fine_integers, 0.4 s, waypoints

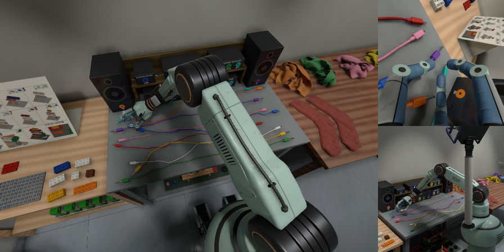R 539 376 64, 0 84 -54, 86 27 43, 24, tips 0 -20 147, 18 10 147, -17 10 146. Base. Head -15 58. Camera 40 192 714, 51 -14 -85, -26 -97 0
53934,37589,6377,-11933,-20803,-11437,2445,0,-2029,14661,1757,1028,14683,-1708,1046,14620,0,0,0,-2621,10125

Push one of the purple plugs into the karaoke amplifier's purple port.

53294,37643,5769,-11993,-20613,-11013,2483,0,-2024,14666,1822,976,14631,-1732,1069,14632,-17,12,-1,-2598,10110
